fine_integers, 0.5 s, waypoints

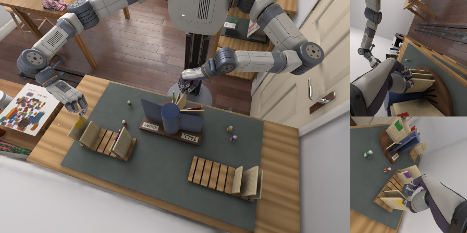R 696 -353 1063, 38 1 -92, 1 100 1, 16, tips 14 31 124, 24 62 125, 7 62 125, -10 40 66, -21 40 59. L 464 45 1039, 41 -15 -90, 23 97 -6, 0, tips 15 -39 124, 23 -53 126, 7 -54 125, -11 -43 56, -22 -42 51. Base. Camera 910 128 1678, -43 -13 -89, -27 96 -1
69619,-35271,106314,109,27499,134,1619,1441,3097,12447,2384,6234,12522,673,6200,12543,-979,4023,6603,-2104,3955,5935,46427,4545,103858,2910,26790,-1466,0,1483,-3870,12394,2340,-5326,12616,707,-5405,12484,-1055,-4313,5598,-2211,-4188,5093,0,0,0

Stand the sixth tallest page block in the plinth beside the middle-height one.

69690,-35320,106240,180,27505,208,1626,1455,3090,12447,2382,6240,12521,671,6206,12540,-987,4115,6547,-2073,3959,5938,47321,4219,104060,2949,27434,-1438,0,1590,-5476,11793,2162,-4526,12327,599,-4616,12086,-985,-4255,5541,-2130,-4096,5108,-3,-44,-1
